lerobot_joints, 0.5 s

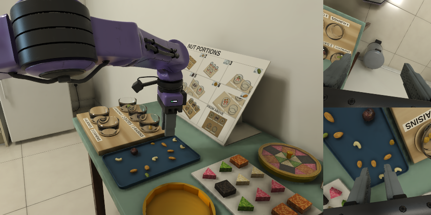R joints 117 53 49 83 83 88 -154, 564 -367 81, 1 0 -100, 50 87 1, 28. L joints 154 13 38 88 3 -96 65, 491 107 303, 0 0 -100, 0 100 0, 94. Torso joints 682. Base. Camera 138 -781 413, 63 66 -41, 73 -68 3
{"right_j1.pos": 117.5, "right_j2.pos": 52.5, "right_j3.pos": 49.3, "right_j4.pos": 83.0, "right_j5.pos": 83.1, "right_j6.pos": 88.5, "right_j7.pos": -153.9, "right_grip.pos": 29, "left_j1.pos": 154.4, "left_j2.pos": 13.5, "left_j3.pos": 37.6, "left_j4.pos": 87.6, "left_j5.pos": 3.0, "left_j6.pos": -95.5, "left_j7.pos": 65.2, "left_grip.pos": 100, "t1.pos": 681.8, "forward.pos": 0.0, "left.pos": 0.0, "turn_left.pos": 0.0}

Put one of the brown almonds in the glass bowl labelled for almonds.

{"right_j1.pos": 117.4, "right_j2.pos": 53.8, "right_j3.pos": 48.6, "right_j4.pos": 83.3, "right_j5.pos": 82.6, "right_j6.pos": 88.0, "right_j7.pos": -153.3, "right_grip.pos": 29, "left_j1.pos": 154.4, "left_j2.pos": 13.5, "left_j3.pos": 37.5, "left_j4.pos": 87.7, "left_j5.pos": 3.0, "left_j6.pos": -95.5, "left_j7.pos": 65.2, "left_grip.pos": 100, "t1.pos": 681.8, "forward.pos": 0.0, "left.pos": 0.1, "turn_left.pos": 0.0}
